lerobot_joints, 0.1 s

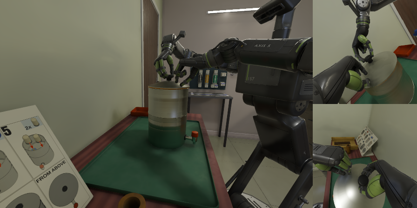R joints 104 51 -88 96 106 -62 29, 513 -138 343, -21 35 -91, 91 41 -5, 30, tips 14 25 124, 24 70 125, 6 70 125, -10 43 56, -22 42 51. L joints 84 33 -78 115 46 -45 47, 491 -63 315, 32 -39 -86, -56 66 -50, 4, tips 15 -33 124, 16 -60 125, 6 -44 75, -10 -40 66, -22 -39 60. Torso joints 471. Base. Camera 766 503 359, -28 -93 -23, -96 28 1
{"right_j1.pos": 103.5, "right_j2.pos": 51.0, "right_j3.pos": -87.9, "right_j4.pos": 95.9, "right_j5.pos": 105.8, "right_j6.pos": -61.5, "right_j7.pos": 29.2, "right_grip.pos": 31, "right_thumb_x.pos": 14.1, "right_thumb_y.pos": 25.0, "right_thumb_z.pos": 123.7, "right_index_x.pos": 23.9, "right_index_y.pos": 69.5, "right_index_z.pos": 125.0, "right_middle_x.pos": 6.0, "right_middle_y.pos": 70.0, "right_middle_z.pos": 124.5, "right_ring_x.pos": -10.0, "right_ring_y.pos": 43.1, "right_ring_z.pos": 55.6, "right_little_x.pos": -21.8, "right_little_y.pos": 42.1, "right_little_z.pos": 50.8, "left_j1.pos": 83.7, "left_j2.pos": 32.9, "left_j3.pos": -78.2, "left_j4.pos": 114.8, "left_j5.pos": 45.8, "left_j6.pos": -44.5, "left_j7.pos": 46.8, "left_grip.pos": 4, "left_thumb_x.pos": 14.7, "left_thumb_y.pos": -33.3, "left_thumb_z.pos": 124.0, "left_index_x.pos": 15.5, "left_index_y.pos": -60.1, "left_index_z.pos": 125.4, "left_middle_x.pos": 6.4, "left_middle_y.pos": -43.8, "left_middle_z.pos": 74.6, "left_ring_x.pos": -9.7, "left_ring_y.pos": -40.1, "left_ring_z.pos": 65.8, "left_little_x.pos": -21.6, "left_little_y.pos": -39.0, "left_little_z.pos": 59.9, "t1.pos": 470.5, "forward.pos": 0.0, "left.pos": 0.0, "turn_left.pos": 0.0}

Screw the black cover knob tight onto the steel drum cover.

{"right_j1.pos": 106.3, "right_j2.pos": 52.4, "right_j3.pos": -90.9, "right_j4.pos": 102.2, "right_j5.pos": 96.4, "right_j6.pos": -59.9, "right_j7.pos": 47.7, "right_grip.pos": 16, "right_thumb_x.pos": 16.2, "right_thumb_y.pos": 41.6, "right_thumb_z.pos": 119.6, "right_index_x.pos": 22.6, "right_index_y.pos": 60.6, "right_index_z.pos": 122.7, "right_middle_x.pos": 5.9, "right_middle_y.pos": 62.1, "right_middle_z.pos": 122.1, "right_ring_x.pos": -10.3, "right_ring_y.pos": 42.6, "right_ring_z.pos": 55.7, "right_little_x.pos": -21.4, "right_little_y.pos": 42.1, "right_little_z.pos": 50.8, "left_j1.pos": 83.5, "left_j2.pos": 32.8, "left_j3.pos": -78.3, "left_j4.pos": 114.6, "left_j5.pos": 45.6, "left_j6.pos": -44.4, "left_j7.pos": 46.8, "left_grip.pos": 6, "left_thumb_x.pos": 15.1, "left_thumb_y.pos": -32.3, "left_thumb_z.pos": 124.7, "left_index_x.pos": 15.2, "left_index_y.pos": -60.5, "left_index_z.pos": 125.5, "left_middle_x.pos": 6.4, "left_middle_y.pos": -43.6, "left_middle_z.pos": 74.2, "left_ring_x.pos": -9.8, "left_ring_y.pos": -40.1, "left_ring_z.pos": 65.9, "left_little_x.pos": -21.5, "left_little_y.pos": -39.0, "left_little_z.pos": 60.0, "t1.pos": 470.5, "forward.pos": 0.0, "left.pos": -0.1, "turn_left.pos": 0.0}
